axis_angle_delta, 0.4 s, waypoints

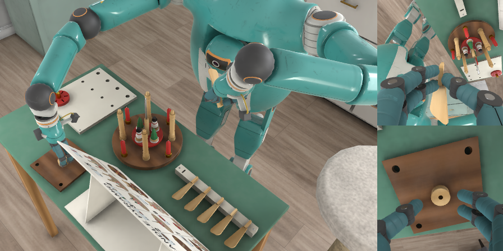R 598 -292 38, 2 4 -100, 29 96 4, 46, tips 0 -32 145, 12 31 147, -12 31 146. L 389 112 335, -34 -38 -86, 75 -67 0, 1, tips 0 10 145, 12 -8 146, -12 -8 147. Base. Camera 1000 376 976, -58 -33 -75, -54 84 4

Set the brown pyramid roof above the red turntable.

right position: -0.1 0.0 -1.7; rotation: -0.99 -0.14 -0.07 0.2; gripper: 2.1; thumb: 0.0 1.3 0.0; index: 0.0 -1.4 0.0; middle: 0.0 -1.4 0.0
left position: 0.0 0.0 0.0; gripper: 0.0; thumb: 0.0 -1.0 -0.4; index: 0.0 0.8 -0.3; middle: 0.0 1.0 -0.5
base: 0.0 0.0 0.0
